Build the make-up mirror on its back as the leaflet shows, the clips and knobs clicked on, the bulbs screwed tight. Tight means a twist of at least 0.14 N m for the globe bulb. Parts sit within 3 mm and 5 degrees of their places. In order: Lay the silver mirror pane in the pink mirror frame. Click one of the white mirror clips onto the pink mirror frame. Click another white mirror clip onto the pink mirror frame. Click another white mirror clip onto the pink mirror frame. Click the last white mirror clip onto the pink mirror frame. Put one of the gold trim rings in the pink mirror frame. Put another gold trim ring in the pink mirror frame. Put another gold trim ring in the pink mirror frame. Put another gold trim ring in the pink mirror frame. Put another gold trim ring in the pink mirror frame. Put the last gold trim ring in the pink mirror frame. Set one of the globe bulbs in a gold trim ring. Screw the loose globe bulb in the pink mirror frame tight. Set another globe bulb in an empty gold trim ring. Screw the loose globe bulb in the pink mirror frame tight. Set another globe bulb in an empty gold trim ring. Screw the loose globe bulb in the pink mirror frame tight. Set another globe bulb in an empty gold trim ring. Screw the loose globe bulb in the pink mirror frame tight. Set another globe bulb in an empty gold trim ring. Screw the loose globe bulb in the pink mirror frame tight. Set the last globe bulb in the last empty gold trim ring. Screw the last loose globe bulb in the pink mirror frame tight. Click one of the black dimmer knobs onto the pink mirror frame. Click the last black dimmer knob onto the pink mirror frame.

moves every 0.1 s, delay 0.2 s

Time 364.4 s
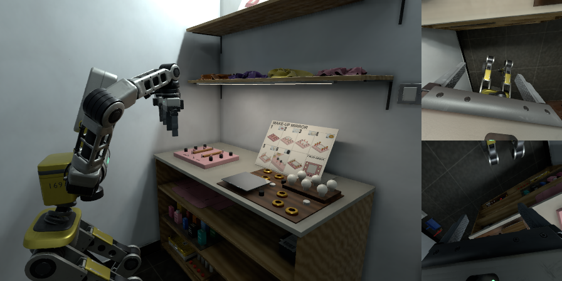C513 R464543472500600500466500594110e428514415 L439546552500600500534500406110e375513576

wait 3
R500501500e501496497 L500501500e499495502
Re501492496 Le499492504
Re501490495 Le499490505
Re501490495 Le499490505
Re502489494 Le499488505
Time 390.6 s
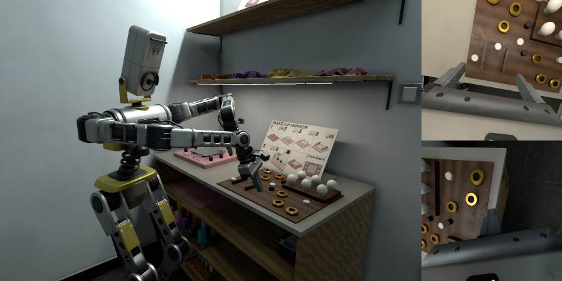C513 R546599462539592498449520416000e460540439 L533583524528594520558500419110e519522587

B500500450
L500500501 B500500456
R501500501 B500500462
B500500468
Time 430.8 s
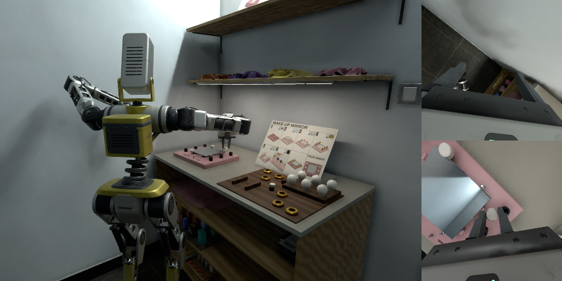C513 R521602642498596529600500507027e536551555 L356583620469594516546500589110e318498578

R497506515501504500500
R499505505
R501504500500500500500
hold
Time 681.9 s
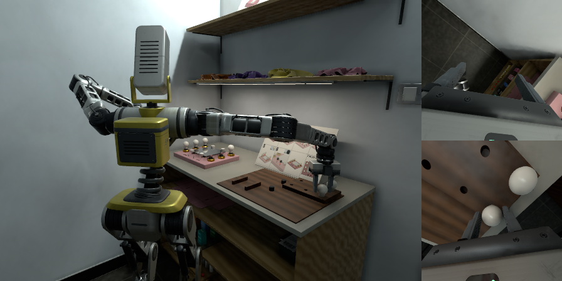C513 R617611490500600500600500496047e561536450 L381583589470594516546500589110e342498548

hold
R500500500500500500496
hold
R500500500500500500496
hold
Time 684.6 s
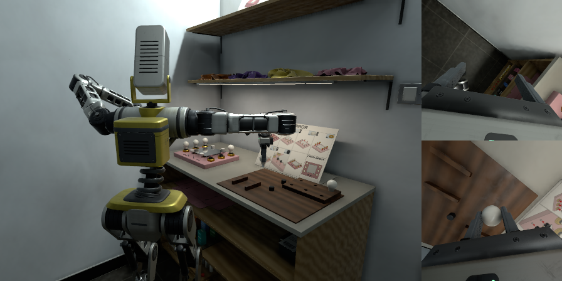C513 R565597556500600500505500600040e571537483 L381583589470594516546500589110e342498548

R468496543500472500500e494500548
R467496543500471500500e491498546
R467496543501471500500
R468497543500472500500
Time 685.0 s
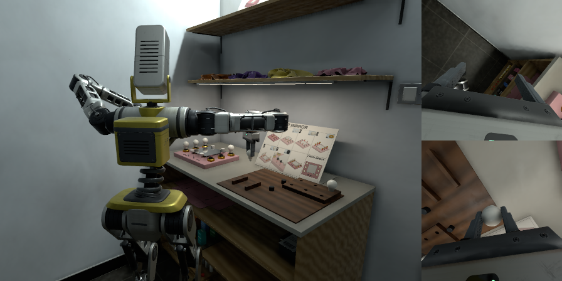C513 R551595575500600500462500593040e570538503 L381582589470594516546500589110e342498548

R468496543500472500500
R467497543500471500500
R467498543501471500500
R468500543501472500500
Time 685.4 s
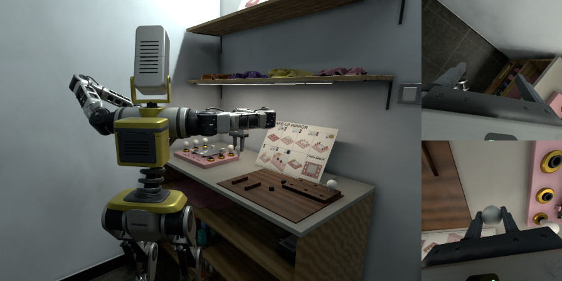C513 R536593594500600499427501568040e562538524 L381583589470594516546500589110e342498548

R468500543501472500500
R468502542501472500500
R470504539500474500500
R477508529500480500500
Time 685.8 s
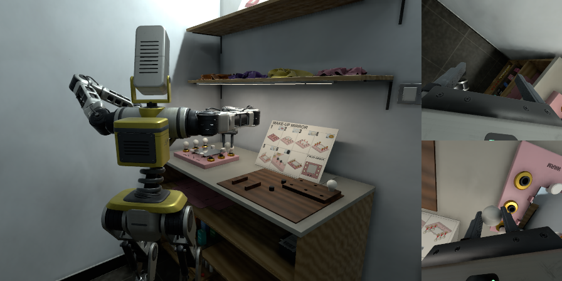C513 R522593612500600500405500531040e547538542 L381583589469594516546500589110e342498548

R485511519501486500500
R494510510501493500500
R499507504
hold
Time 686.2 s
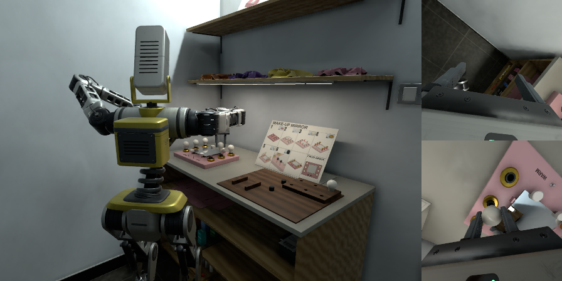C513 R513597623500600500400500504040e532540553 L381583589470594516546500589110e342498548

hold
hold
R503502499
R505504499
R504505499
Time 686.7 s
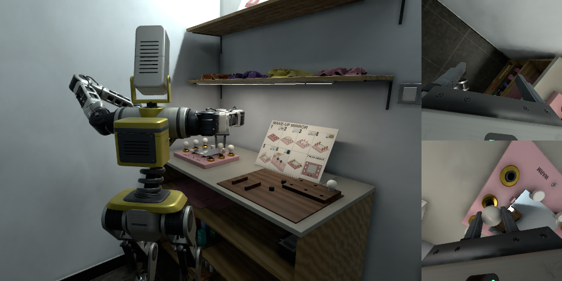C513 R513598624500600500400500504040e530541554 L381583589470594516546500589110e342498548

R501504499
R500505500
R500506500
R500506500
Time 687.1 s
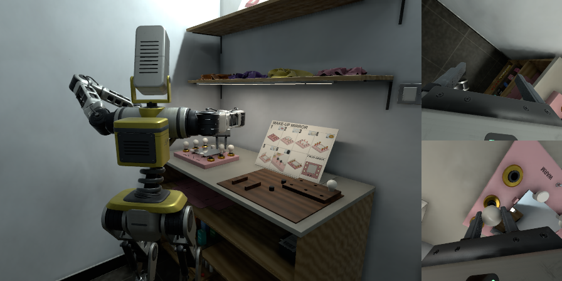C513 R514600624500600500400500504040e531541553 L381583589470594516546500589110e342498548

R500505500
R501505501
hold
hold
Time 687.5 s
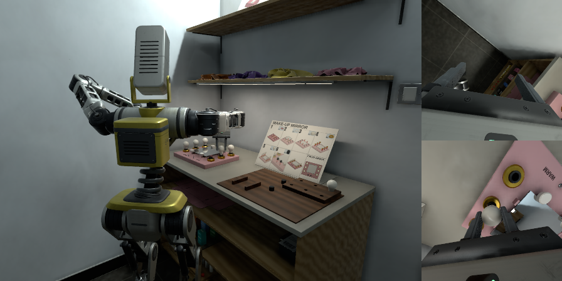C513 R514602623500600500400500504040e531543553 L381583589470594516546500589110e342498548

hold
R501502501500525500500
R501502501500550500500
R501502501500559500500
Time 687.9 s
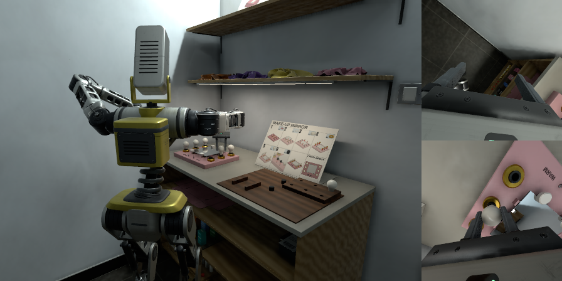C513 R514602623500600500400500508040e531543553 L381583589470594516546500589110e342498548

R501502501500560500500
R501502501500561500500
R501502501500561500500
R501502501500561500500
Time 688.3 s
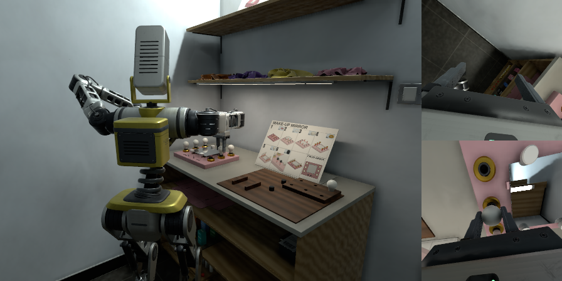C513 R514602624500600500442500581040e531543554 L381583589470594516546500589110e342498548

R501502501500561500500
R501502501500561500500
R501502501500561500500
R501502501500561500500
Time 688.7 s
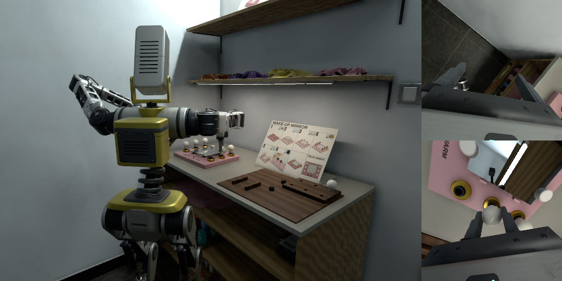C513 R514602624500600500527500596040e530543554 L381583589470594516546500589110e342498548

R501502501500561500500
R501502501500561500500
R501502501500561500500
R501502501500561500500e500498500
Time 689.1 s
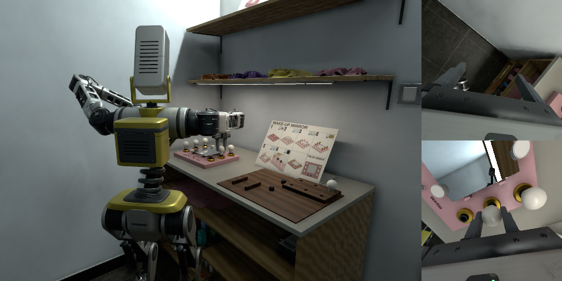C513 R514602624500600500592500539040e530544554 L381583589470594516546500589110e342498548

R501502501500561500500
R501502501500561500500
R501502500500561500500
R501502500500561500500
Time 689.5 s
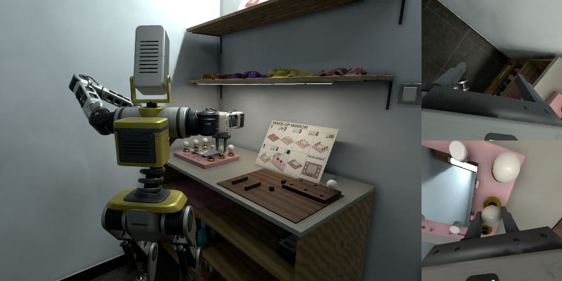C513 R514602624500600500588500452040e530543554 L381583589470594516546500589110e342498548

R501502500500561500500
R501502501500561500500
R501502501500561500500
R501502500500561500500
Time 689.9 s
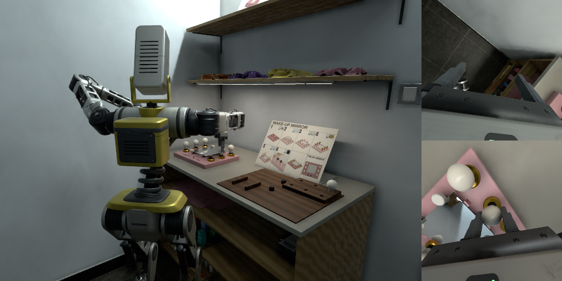C513 R514603624500600500517500401040e531543553 L381583589470594516546500589110e342498548

R501502500500561500500
R501502501500556500500
R501502501500548500510
R501502501500530500508
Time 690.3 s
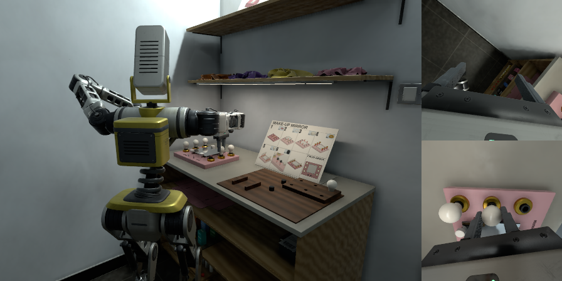C513 R514603624500600500434500425040e531544553 L381583589470594516546500589110e342498548

hold
hold
hold
hold
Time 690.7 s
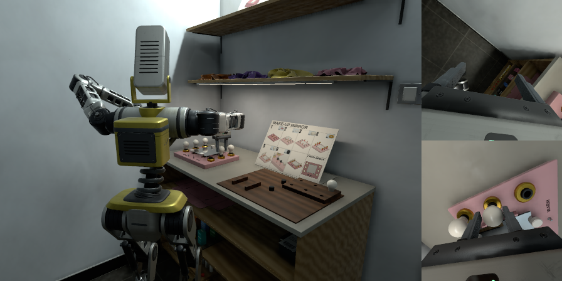C513 R515603624500600500412500452048e530544553 L381583589470594516546500589110e342498548

R499500500500475500500
R499500500500450500500
R500500500500441500500
R500500500500440500500
R500500500500440500500
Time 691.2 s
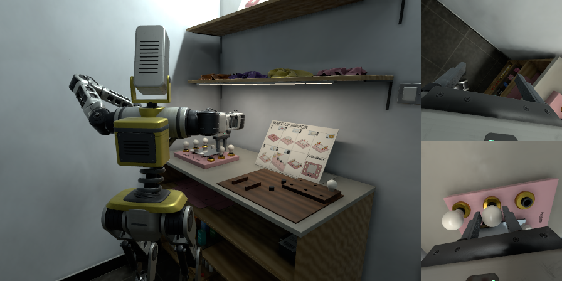C513 R514603624500600500435500424048e530544553 L381583589470594516546500589110e342498548

R500500500500440500500
R500500501500440500500
R500500501500440500500
R500500500500440500500
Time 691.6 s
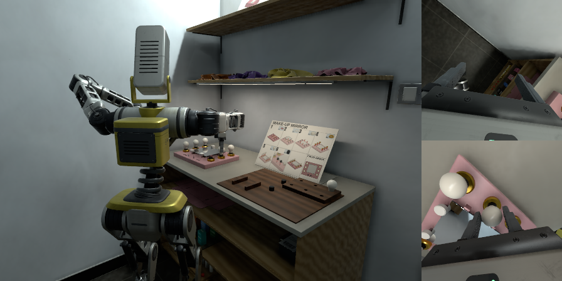C513 R514603624500600500518500402048e530544553 L381583589470594516546500589110e342498548

R501500500500440500500
R501499500500440500500
R500499500500440500500
R500500500500440500500
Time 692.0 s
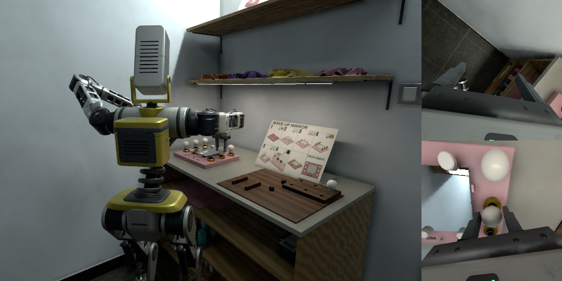C513 R514603624500600500588500453048e530544554 L381583589470594516546500589110e342498548

R500501500500440500500
R500500500500440500500
R500500500500440500500
R500500500500440501500
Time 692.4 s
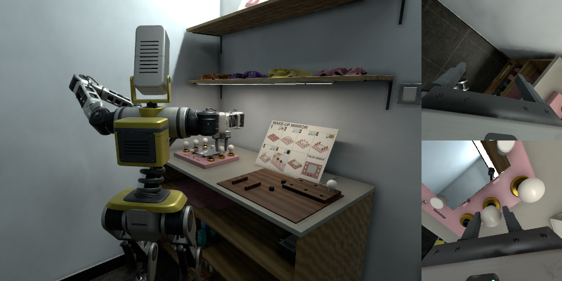C513 R514603624500600500592500540048e530543554 L381583589470594516546500589110e342498548

R500500499499440500500
R500500499500440500500
R499500500500440500500
R500500500500440500500
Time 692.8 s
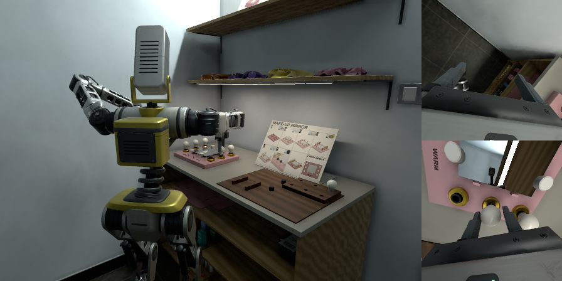C513 R514603624500600500526500597048e530543554 L381583589470594516546500589110e342498548

R500500500500440500500
R500500500500440500500
R500500500500440500500
R500500500499440500500
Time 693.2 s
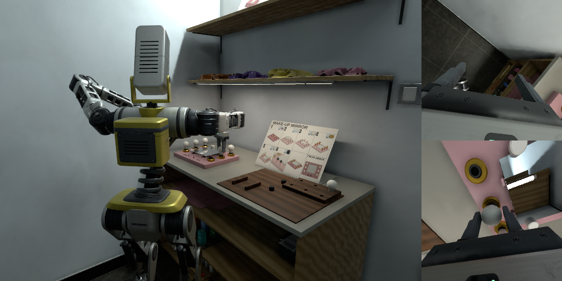C513 R514603624500600500441500581048e531543553 L381583589470594516546500589110e342498548

R500500500499444500500
R500500500500463500500
R500500500500484500496
hold
